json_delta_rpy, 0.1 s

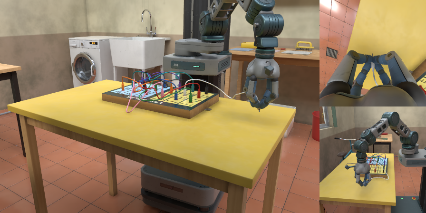R 487 441 64, 0 0 -100, -46 -89 0, 11, tips 0 -12 153, 9 0 152, 0 18 156, -17 0 156. Base. Camera 1447 556 349, -84 -44 -31, -46 89 -1

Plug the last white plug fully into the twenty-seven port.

{"arm": {"position": {"x": -2.8, "y": -15.5, "z": 15.5}, "rotation": {"roll": 1.0, "pitch": 0.3, "yaw": -2.1}, "grip": 0.00}}
